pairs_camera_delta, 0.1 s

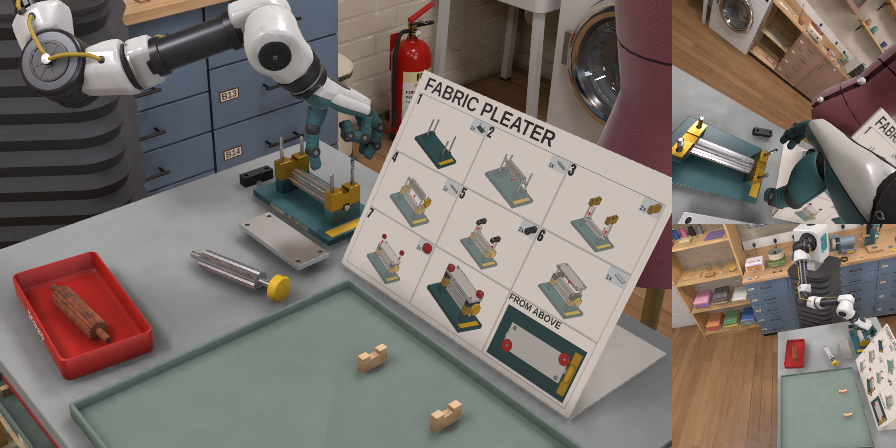R 8 -103 1426, 3 88 48, 88 -25 40, 69, tips 15 5 124, 24 89 126, 6 88 125, -10 40 62, -22 40 56. Base. Camera 786, 0 -85 -52

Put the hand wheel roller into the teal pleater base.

position x=-18 y=-3 z=-20 rotation rx=-0.5 ry=-2.6 rz=-1.5 grip=-17 thumb thumb_x=+0 thumb_y=+11 thumb_z=+0 index index_x=+0 index_y=-11 index_z=+0 middle middle_x=+0 middle_y=-10 middle_z=+0 ring ring_x=+0 ring_y=+0 ring_z=+4 little little_x=+1 little_y=-1 little_z=+4 | base forward=+0 left=+0 turn_left=+0.0
